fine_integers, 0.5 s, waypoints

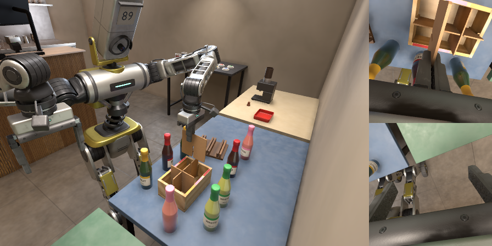R 360 -350 341, 0 0 -100, 0 -100 0, 110. L 432 76 231, 0 1 -100, 10 -99 -1, 2. Base. Camera 847 -430 663, -58 65 -49, 73 68 4
35976,-35015,34101,31407,-1,9,11000,43210,7599,23067,-31320,-1588,69,202,0,0,0

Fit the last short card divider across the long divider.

35961,-35000,34107,31413,-1,9,11000,43463,6571,22402,-31335,-1723,-68,2,0,1,3
